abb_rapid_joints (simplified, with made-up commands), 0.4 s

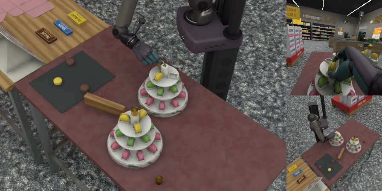R joints 6 49 17 110 -127 -80 60, 303 220 192, -65 37 -66, -4 85 52, 21, tips 14 22 124, 15 70 125, 6 46 63, -10 43 56, -22 41 51. Torso joints 752. Base. Camera 665 1454 1439, -15 -64 -75, -98 22 1
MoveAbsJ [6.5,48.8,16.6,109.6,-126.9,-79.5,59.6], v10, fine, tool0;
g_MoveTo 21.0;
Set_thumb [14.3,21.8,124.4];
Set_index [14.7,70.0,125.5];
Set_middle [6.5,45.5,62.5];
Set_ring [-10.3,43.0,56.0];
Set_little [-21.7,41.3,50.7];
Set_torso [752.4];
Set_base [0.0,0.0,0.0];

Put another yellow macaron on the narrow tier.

MoveAbsJ [6.5,48.4,16.6,109.5,-126.9,-79.8,59.9], v10, fine, tool0;
g_MoveTo 26.8;
Set_thumb [14.6,17.1,124.6];
Set_index [14.8,74.8,125.7];
Set_middle [6.5,45.6,62.6];
Set_ring [-10.4,43.3,55.9];
Set_little [-21.3,41.3,50.5];
Set_base [0.1,-0.1,0.0];
